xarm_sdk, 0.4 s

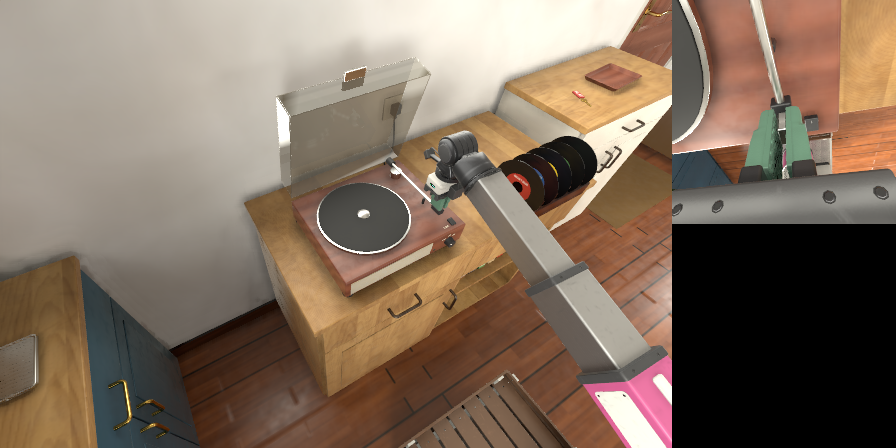R 823 -69 143, 0 0 -100, -1 -100 0, 8. Camera 401 499 828, 56 -31 -77, -49 -87 0
arm.set_servo_cartesian([823.2, -69.1, 143.1, 179.9, 0.0, -0.6])
arm.set_gripper_position(73)

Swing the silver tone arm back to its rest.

arm.set_servo_cartesian([822.9, -72.5, 144.4, 179.8, 0.1, 0.0])
arm.set_gripper_position(109)
